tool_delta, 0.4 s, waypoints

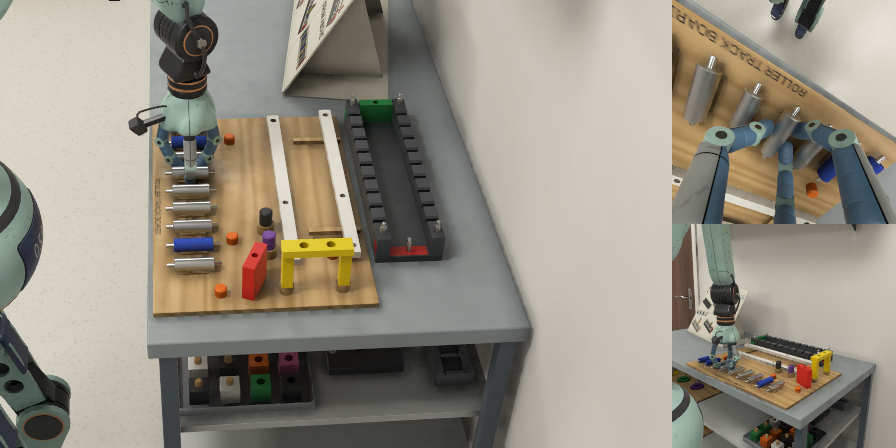R -171 1066 1438, 0 100 0, -15 0 99, 21, tips 0 -21 146, 14 11 145, -14 10 145. Base. Camera 1951, 4 63 78, 100 -6 0

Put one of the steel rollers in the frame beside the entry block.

R467511467497500500485t500509496i498491498m501492498 B500500500
